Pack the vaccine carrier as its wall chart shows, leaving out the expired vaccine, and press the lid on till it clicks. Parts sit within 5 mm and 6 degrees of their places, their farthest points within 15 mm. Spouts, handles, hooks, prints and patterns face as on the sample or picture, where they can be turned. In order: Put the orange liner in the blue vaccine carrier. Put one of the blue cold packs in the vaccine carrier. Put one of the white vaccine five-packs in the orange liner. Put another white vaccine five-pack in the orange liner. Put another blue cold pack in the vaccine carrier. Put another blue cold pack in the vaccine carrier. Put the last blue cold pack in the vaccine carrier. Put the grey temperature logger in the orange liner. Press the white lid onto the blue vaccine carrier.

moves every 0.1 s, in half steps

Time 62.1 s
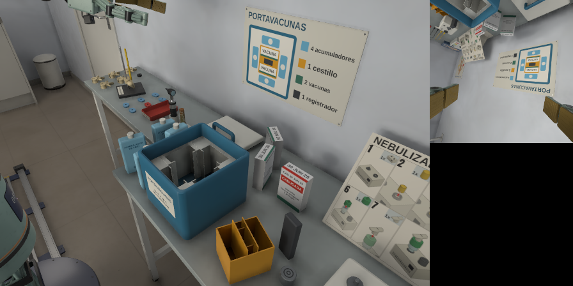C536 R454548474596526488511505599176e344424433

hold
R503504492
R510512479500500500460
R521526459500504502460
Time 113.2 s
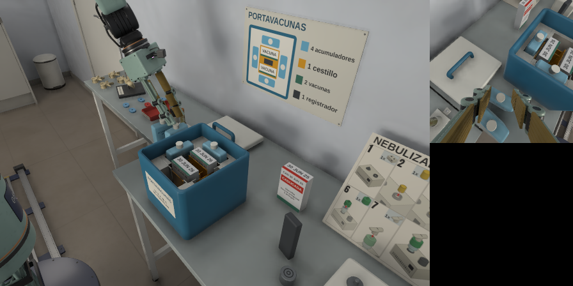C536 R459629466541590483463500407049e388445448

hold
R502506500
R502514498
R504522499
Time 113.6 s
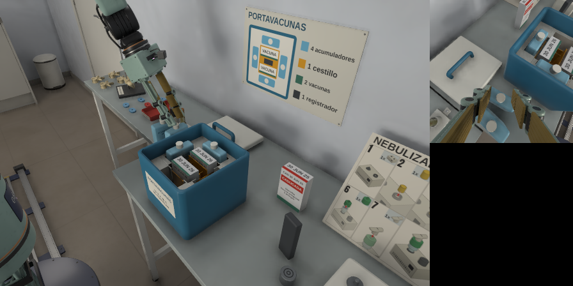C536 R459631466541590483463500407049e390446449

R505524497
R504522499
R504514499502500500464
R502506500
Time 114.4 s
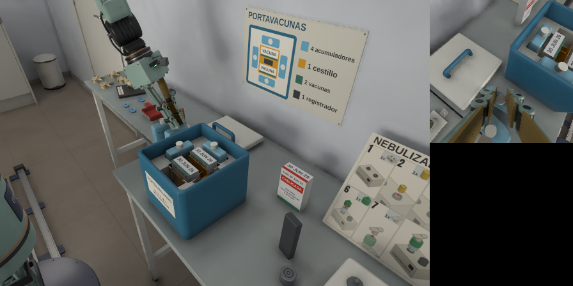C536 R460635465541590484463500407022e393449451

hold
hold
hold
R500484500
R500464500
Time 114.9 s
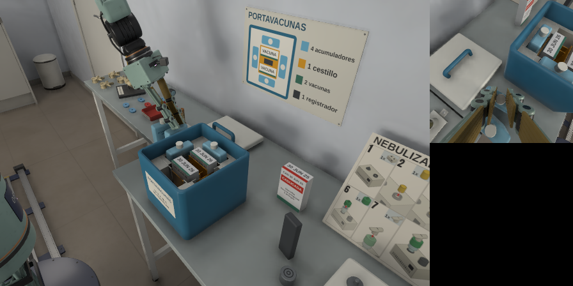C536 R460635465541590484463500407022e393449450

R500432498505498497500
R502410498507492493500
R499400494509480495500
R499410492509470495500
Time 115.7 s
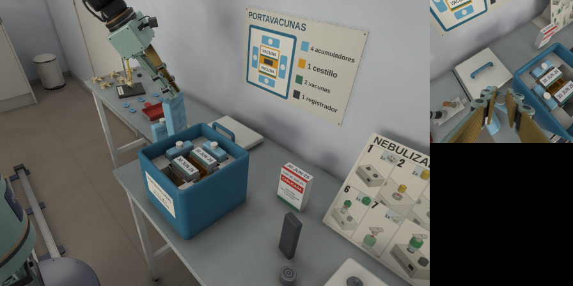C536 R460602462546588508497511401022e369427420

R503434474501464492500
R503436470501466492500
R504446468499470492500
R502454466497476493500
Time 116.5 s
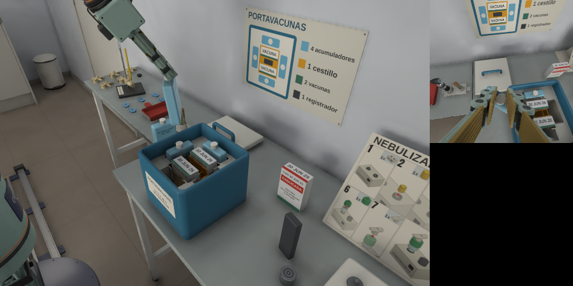C536 R462579446545584531546508411022e351418396

R504468421491466492500
R508476420489466492500
R506488418487466496500
R506498420486466498500
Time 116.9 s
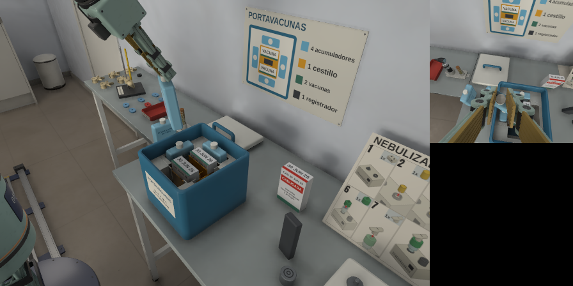C536 R462574429538584538569501427022e349417387

R508506420486468498500
R508512422488468500500
R507518424489468504500
R507528426491474506500
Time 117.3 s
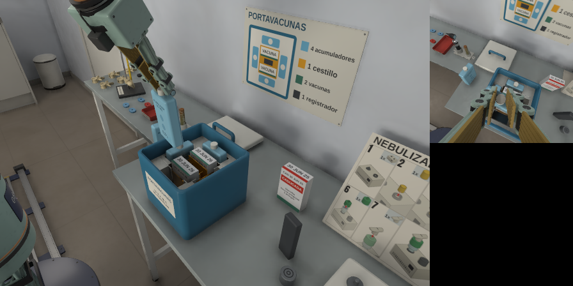C536 R463576411527588540585498448022e357419382

R506534430493484505500
R504530452495494503500
R502522476495500503500
R503512494
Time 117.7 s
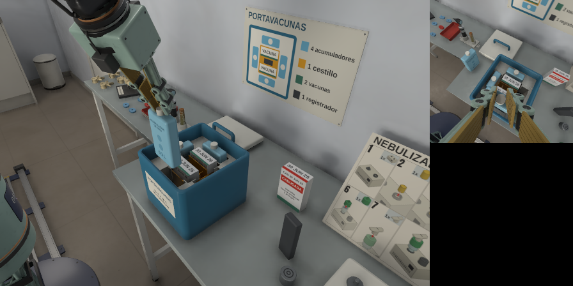C536 R464583400520590540589501454022e366421377

hold
R502498502
hold
R500500500
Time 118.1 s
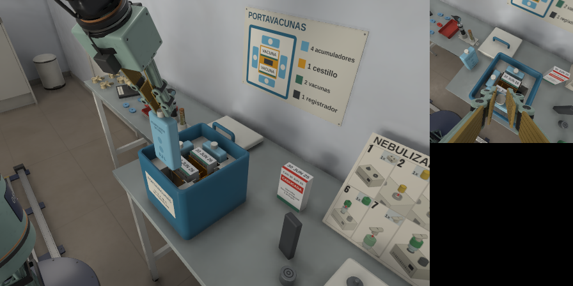C536 R464583400520590539589500454022e366421377

R500514500
R500534500
R502550500502502500500
R500556500
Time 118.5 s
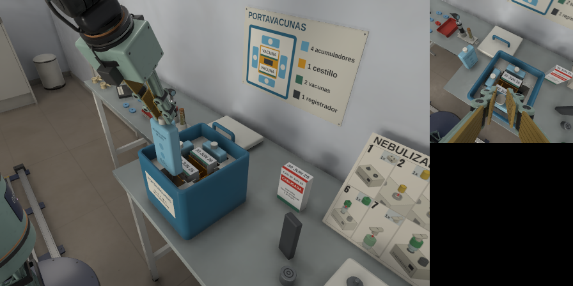C536 R464590400520590539589500454022e372423377

R500552498
R498544500
R498538500
R498542500
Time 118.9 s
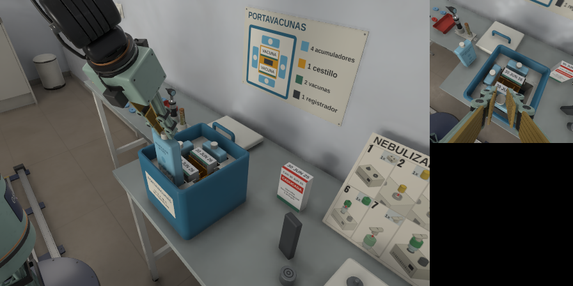C536 R464601400520590539589500453022e381427375

R500556500
R500568500
R500578500
R498580500
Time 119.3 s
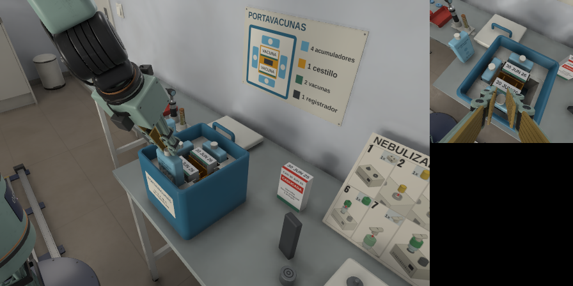C536 R464616400521590540589500454022e395434374

R498568500
R498552500
R496530499
R498516500
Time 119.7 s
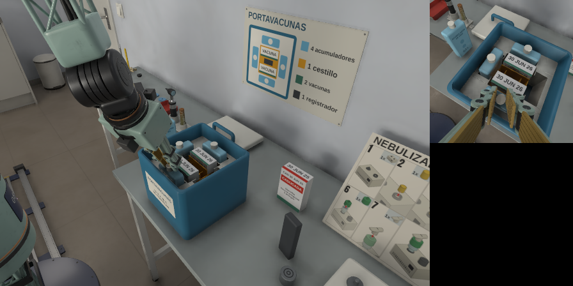C536 R464628400521590540588500453022e406441372

R498504500
hold
hold
R500504500500500500510
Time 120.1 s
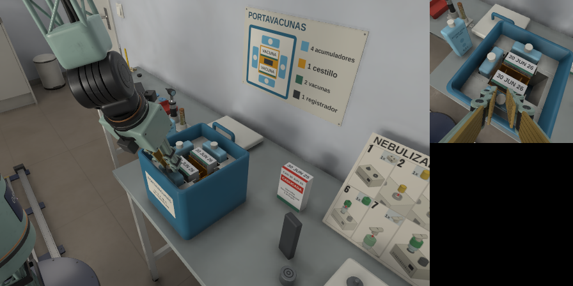C536 R464628400520590539589500454022e407442372

R500504500500500500508
hold
hold
hold
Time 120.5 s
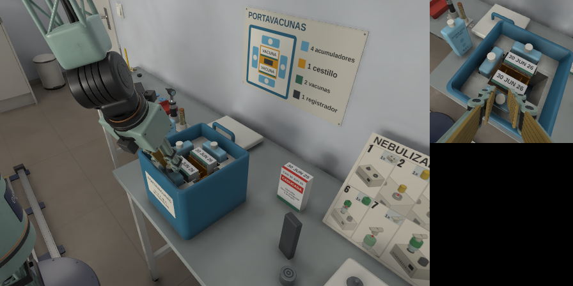C536 R464628400520590539589500454030e407442372

hold
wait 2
R500486500
R499468504
R495442517500498500500
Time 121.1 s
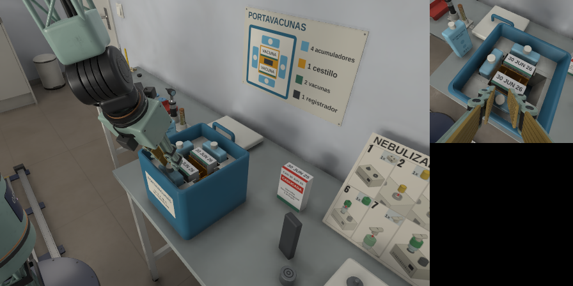C536 R464625400520590539589500453030e404439373

R491430539500496500500
R482444568500492500500
R477472593500488500518
R477494608502486500500
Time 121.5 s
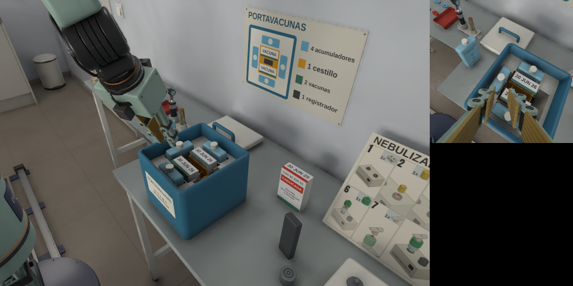C536 R461614411519590539590500457030e392432382

R473504609502486500500
R473512607502486500500
R473518607504484501500
R473522605504484501500
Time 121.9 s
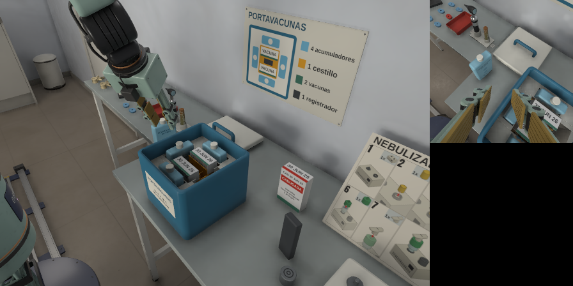C536 R455616438514590540595499468048e393433396

R473528605504484501500
R473532605504484501500
R474532601504486501500
R478534592504488499500
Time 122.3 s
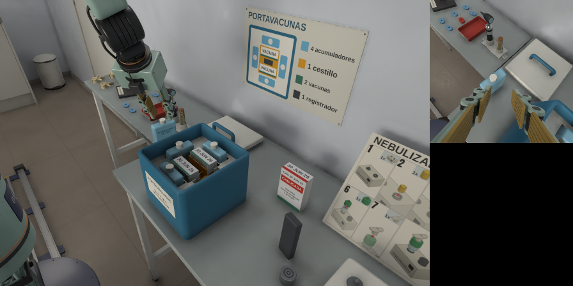C536 R449623460509591541598500479048e397437411

R483534576504492499500
R489528551504496501500
R495520530504498501500
R500512512
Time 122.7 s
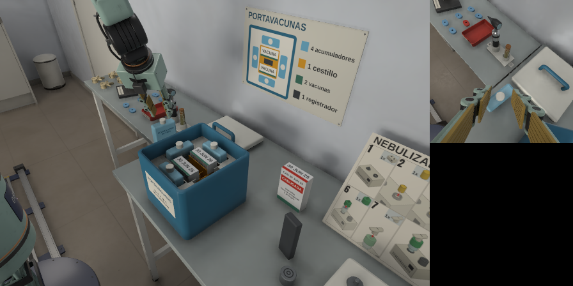C536 R446629473508590542598500483048e401442420

hold
hold
hold
R500506502
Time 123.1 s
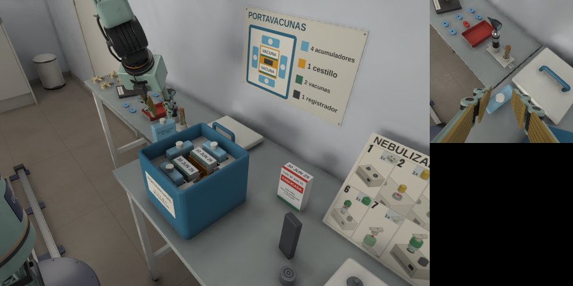C536 R447629473508590543598500483048e402443420

R500514502
R501522504
R501526506
R501520504
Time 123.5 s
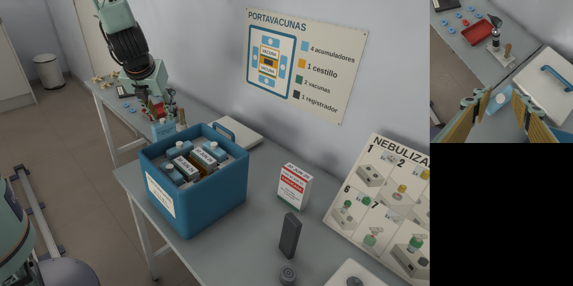C536 R447633474507590543599500483048e405446422

R500512502500500500464
R500506500
R500504502
R500502500
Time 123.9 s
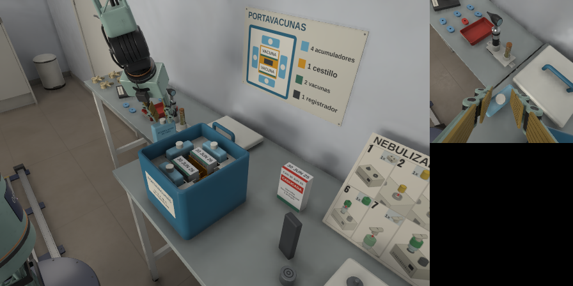C536 R447635474507590543599500483037e407447423

hold
hold
hold
hold
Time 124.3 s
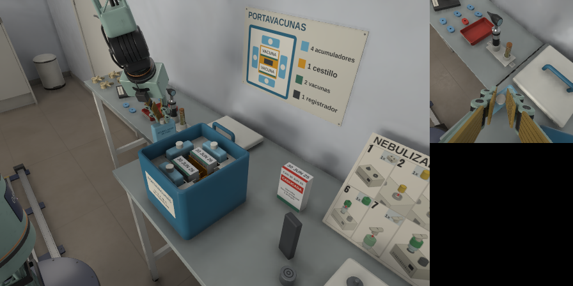C536 R447635474507590543599500483022e407447423

R500486500
R500468500
R500442500
R502420498
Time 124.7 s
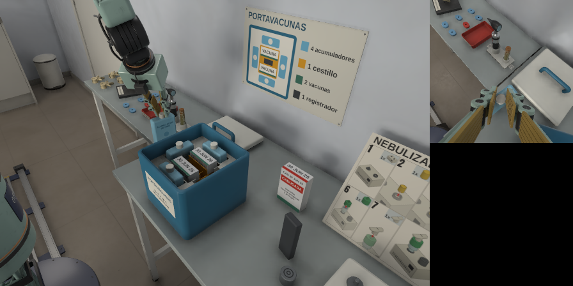C536 R447627474507590543598501483022e401443421

R504404490
R509400485502498498500
R516400476
R520404467502498498500
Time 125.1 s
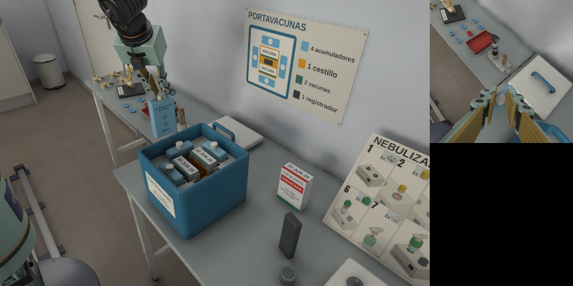C536 R449606470507590543599501484022e385432412

R528408456502498498500
R533418449502498498500
R539428440500498500500
R543434430500498498500
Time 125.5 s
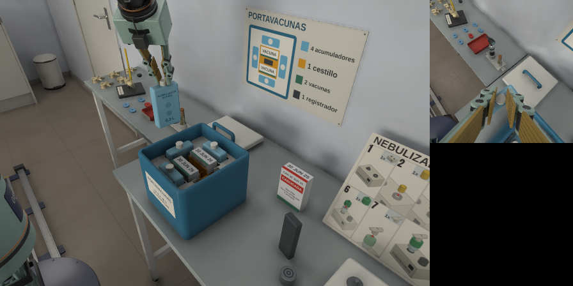C536 R456589458505590543599501486022e376426401

R546446425500498498500
R549454419500498498500
R553466418500498498500
R551474416498498498500
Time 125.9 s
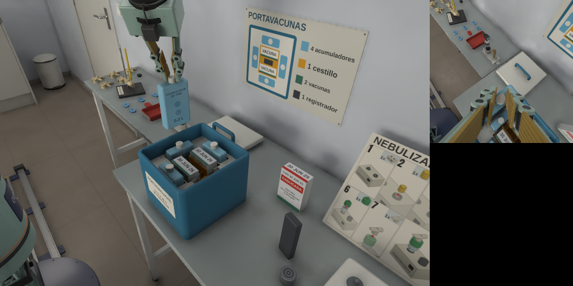C536 R467580440504589544599501488022e375425392

R554482414498498498500
R554486412498498498500
R556492412
R554498412500498498500
